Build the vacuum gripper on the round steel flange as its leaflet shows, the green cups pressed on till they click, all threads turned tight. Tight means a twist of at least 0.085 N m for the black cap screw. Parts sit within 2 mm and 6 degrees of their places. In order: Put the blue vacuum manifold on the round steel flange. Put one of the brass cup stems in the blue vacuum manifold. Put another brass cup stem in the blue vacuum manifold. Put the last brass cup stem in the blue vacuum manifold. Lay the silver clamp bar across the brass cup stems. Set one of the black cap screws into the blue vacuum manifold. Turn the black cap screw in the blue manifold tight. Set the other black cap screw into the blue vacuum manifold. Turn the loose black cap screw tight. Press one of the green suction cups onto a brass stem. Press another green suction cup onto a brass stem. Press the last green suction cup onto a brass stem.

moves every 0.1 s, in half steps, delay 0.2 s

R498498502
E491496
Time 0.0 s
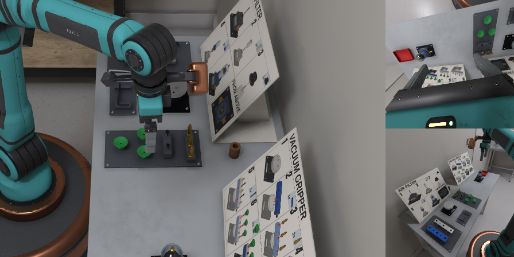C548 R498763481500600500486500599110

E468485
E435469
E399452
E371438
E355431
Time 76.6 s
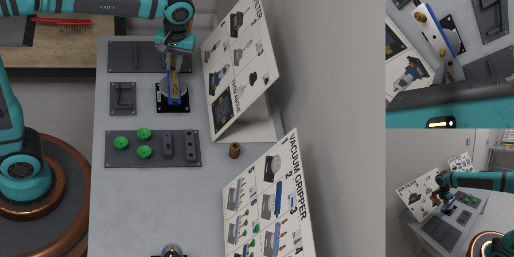C548 R510822596500600500400500497017

R498498500500358500500
R498498499500360500500
R498496499500388500500
R499496499499432501500
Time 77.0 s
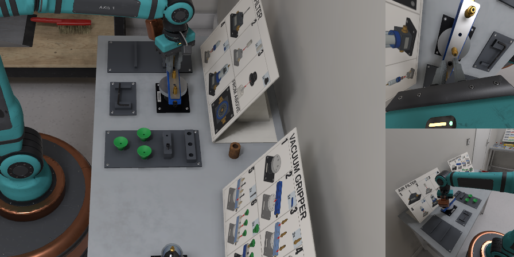C548 R510822596500600500433500426017

hold
R498498501500492500500
hold
hold
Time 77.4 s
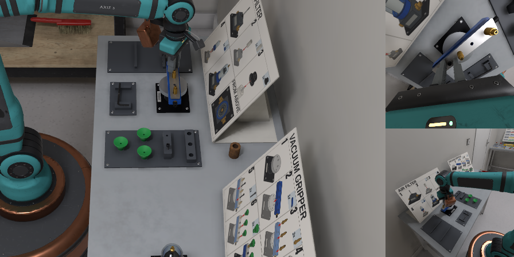C548 R510821596500600500458500409017

hold
R499498498500500500483
hold
hold
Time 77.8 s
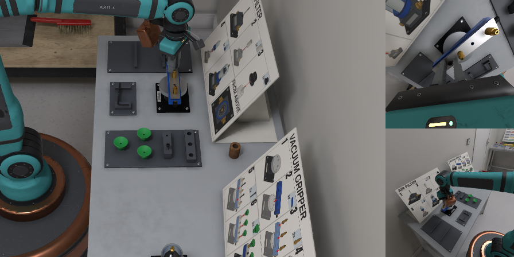C548 R510821596500600500459500409009

hold
R497498499500512500500
R497498499500550500500
R497498499500592500500
R497498499500624500500
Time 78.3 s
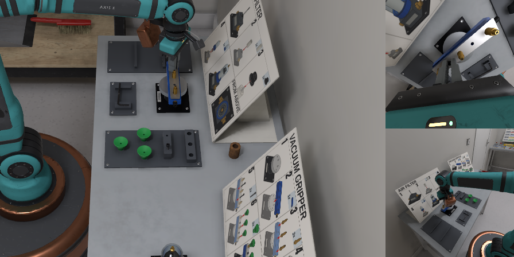C548 R510821596500600500458500409008

R499498498500636500500
R499498499500640500500
R498498499500640500500
R498498499500640500500
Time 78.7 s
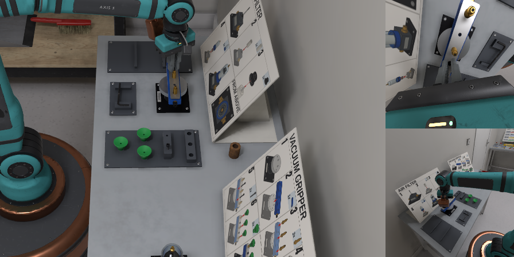C548 R510821596500600500414500449008

R498498500500640500500
R500498500500640500500
R500498500500640500500
R500498500500640500500
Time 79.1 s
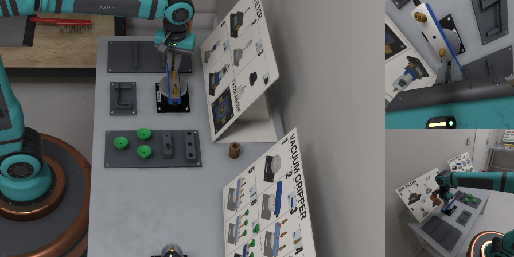C548 R510822596500600500407500536008

R500498500500640500500
R500498500498642499500
R500498500498642499500
R500498500498640499500
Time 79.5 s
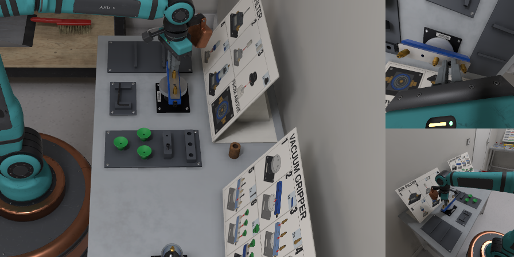C548 R510822596499600501452499588008

R500498500498640500500
R500498498500640500500
R499498498500640500500
R499498498499640498500
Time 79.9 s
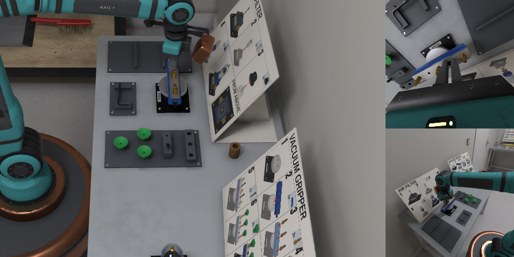C548 R510822596499600500530500595008

R499498498497640500500
R498498499497640500500
R498498499499640502500
R499498498500640500500
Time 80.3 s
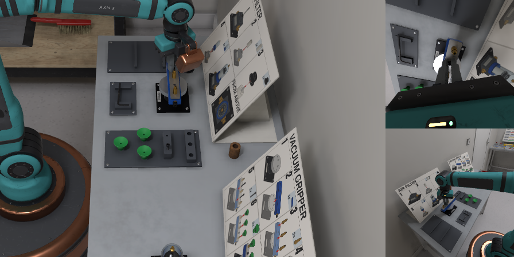C548 R510822596500600500590500544008

R500498498500640500500
R500498498500642500500
R499498498500632500500
R499496498500592500500
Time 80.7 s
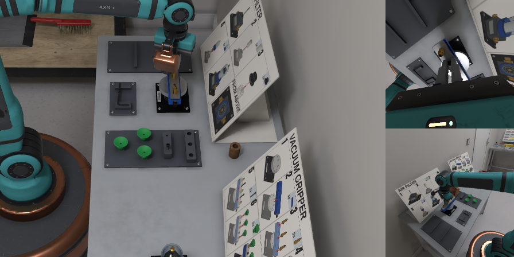C548 R510822596500600500590500457008

hold
hold
hold
R498496499500500500500
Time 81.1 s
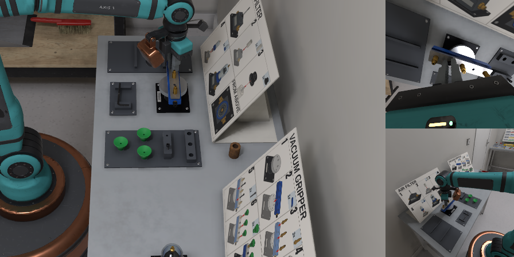C548 R510822596500600500559500419008

hold
R498496499500500500510
R498496499500500500509
hold
R498498499500472500500
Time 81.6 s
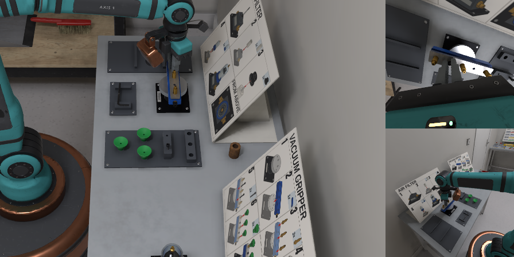C548 R510822596500600500558500418018

R498500499500428500500
R498498499500388500500
R497498500500366500500
R498498501500360500500
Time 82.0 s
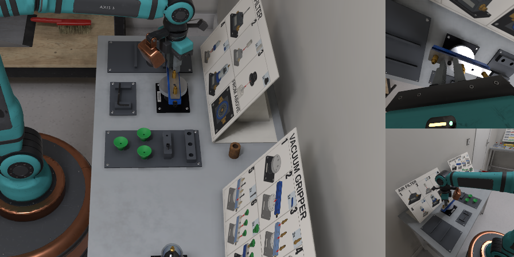C548 R510822596500600500574500433017

R498498501500360500500
R498498500500360500500
R498498500500360498500
R498498500500360498500
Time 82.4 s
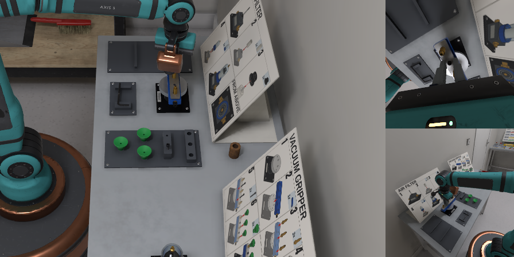C548 R510822596499600500600501505017

R498498499501360498500
R498498499500360500500
R499498499500360500500
R497498500500360500500
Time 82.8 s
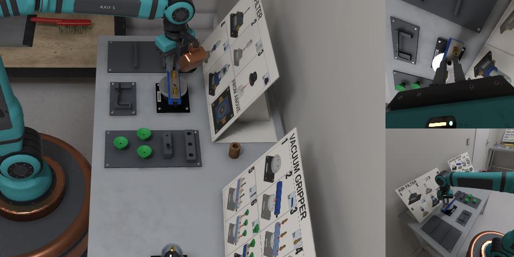C548 R510822596500600500573500569017

R497498499502358499500
R498498498502358500500
R498498498502360500500
R498498500500360500500
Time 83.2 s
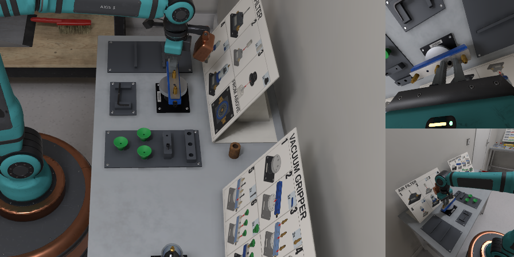C548 R510822596500600500501500600017

R498498499500360500500
R498498499500360500500
R499498499500360500500
R498498501500360500500
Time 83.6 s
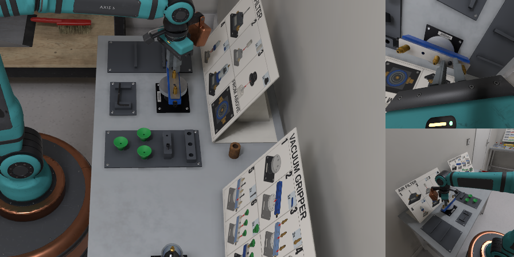C548 R510822596500600500428500570017

R498498501502360499500
R498498500502360500500
R498498500500360500500
R498498500500358500500
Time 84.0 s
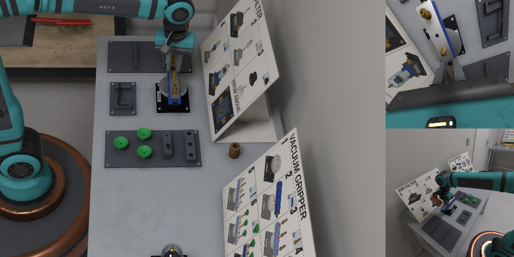C548 R510822596500600500400500497017

R498498499500360500500
R498498499500388500500
R499496499500430500500
hold
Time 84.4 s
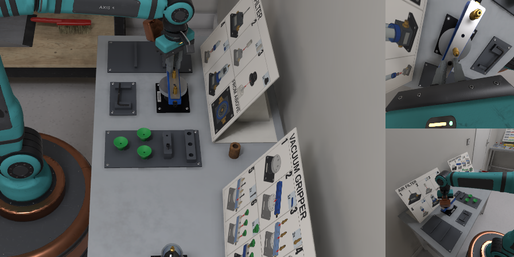C548 R510822596500600500433500426017

hold
hold
hold
R498498501500502500483
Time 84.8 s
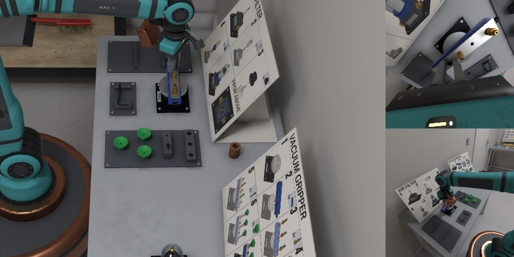C548 R510821596500600500459500409017

hold
hold
hold
R497498499500510500500
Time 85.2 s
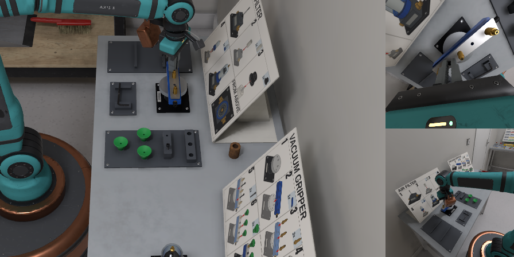C548 R510821596500600500458500409008

R497498499500548500500
R497498499500592500500
R497498499500624500500
R497498500498636501500
R499498499500640500500
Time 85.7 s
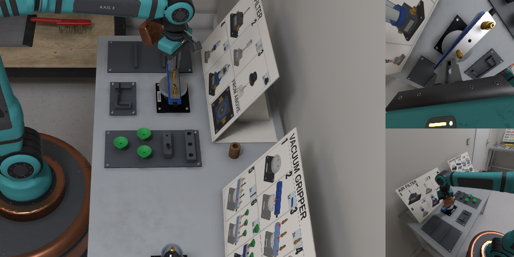C548 R510821596500600500440500420008

R498498499500640500500
R498498499500640500500
R500498500500640500500
R500498500500640500500
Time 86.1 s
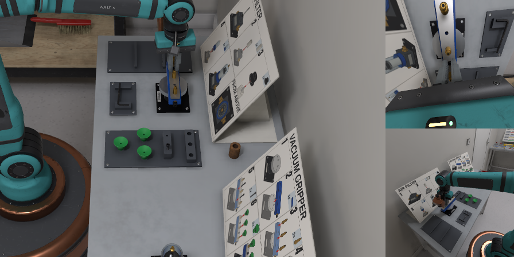C548 R510821596500600500401500487008

R500498500500640500500
R500498500499640498500
R500498500499642498500
R500498500498642499500
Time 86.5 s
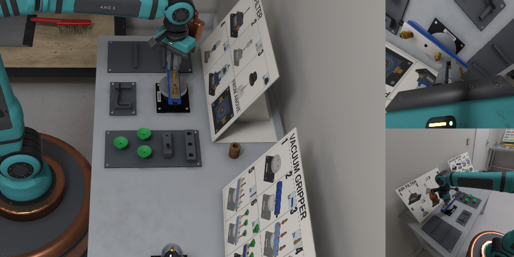C548 R510822596499600500421499562008

R500498500498642499500
R500498500498640499500
R500498500498640500500
R500498498498640498500
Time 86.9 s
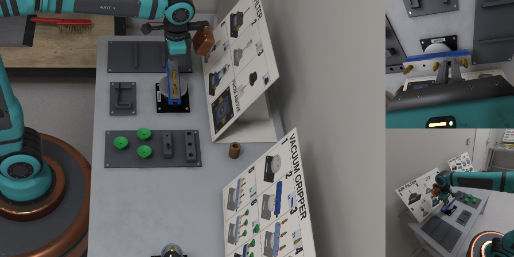C548 R510822596499600500491500600008

R499498498499640498500
R499498498499640498500
R499498498500640500500
R498498499499640502500
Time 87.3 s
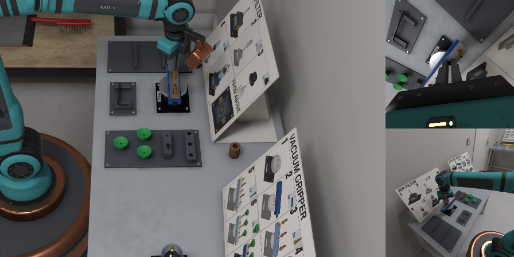C548 R510822596500600500565500576008

R499498497499640502500
R499498498498640501500
R500498498498642500500
R500498498498642500500
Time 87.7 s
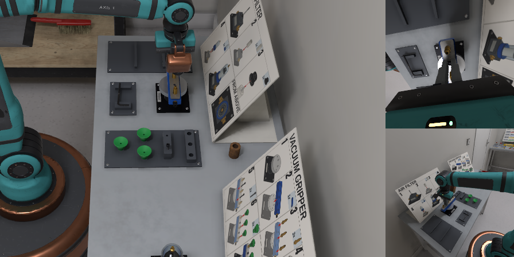C548 R510822596500600501600500496008

R499498498500630500500
R499498498500590500500
R499498499500548500500
hold
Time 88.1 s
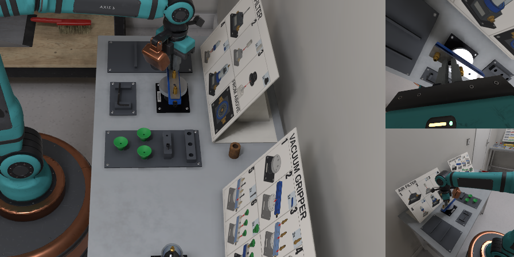C548 R510822596500600500568500426008

hold
hold
R498498499500500500510
R498498499500500500509
